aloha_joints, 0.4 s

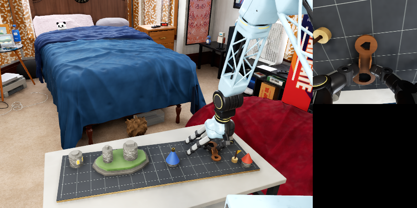R joints -15 44 -3 117 -8 3 -72, 691 128 40, 27 1 -96, -6 100 0, 18, tips 0 -23 175, 30 114 165, 0 19 177, -30 114 166. Torso joints 563. Camera -224 386 706, 89 -1 -45, 0 -100 2
[-0.266, 0.776, -0.057, 2.038, -0.143, 0.061, -1.257, 0.12, 0.000, -0.023, 0.175, 0.030, 0.114, 0.165, 0.000, 0.019, 0.177, -0.030, 0.114, 0.166, 0.563]

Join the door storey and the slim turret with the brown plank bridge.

[-0.437, 0.680, -0.159, 2.042, -0.067, 0.178, -1.113, 0.02, 0.000, -0.011, 0.171, 0.030, 0.100, 0.174, 0.000, 0.001, 0.171, -0.030, 0.108, 0.170, 0.563]
